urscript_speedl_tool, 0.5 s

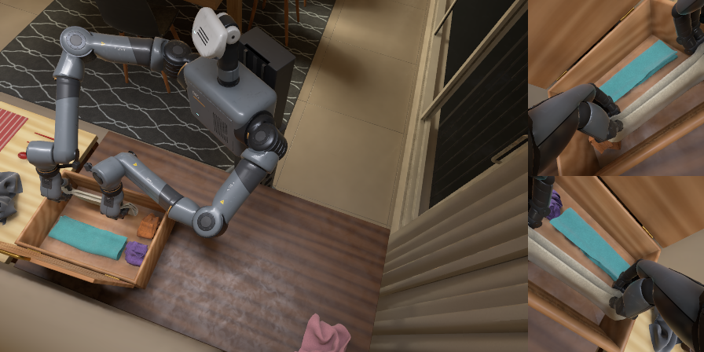R -623 1139 492, 2 93 36, -28 35 -89, 1, tips 17 42 121, 25 60 125, 6 59 125, -13 54 121. L -433 1141 439, 10 94 34, 28 -35 89, 0, tips 18 -43 121, 25 -60 125, 6 -59 125, -13 -53 121. Base. Camera 2074, 7 89 45, 100 -8 0

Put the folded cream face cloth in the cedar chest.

speedl(in_tool([0.006, 0.034, 0.077, 0.09, -0.01, 0.00]), a=5) # right
rq_move(255) # right
set_thumb([0.000, 0.000, 0.000]) # right
set_index([0.000, 0.000, 0.000]) # right
set_middle([0.000, -0.003, 0.001]) # right
set_ring([0.000, 0.000, 0.000]) # right
speedl(in_tool([0.000, -0.035, 0.077, -0.09, -0.01, 0.00]), a=5) # left
rq_move(255) # left
set_thumb([0.000, 0.000, 0.000]) # left
set_index([0.000, 0.000, 0.000]) # left
set_middle([0.000, 0.000, 0.000]) # left
set_ring([0.000, 0.000, 0.000]) # left
set_base([0.000, 0.000, 0.000])
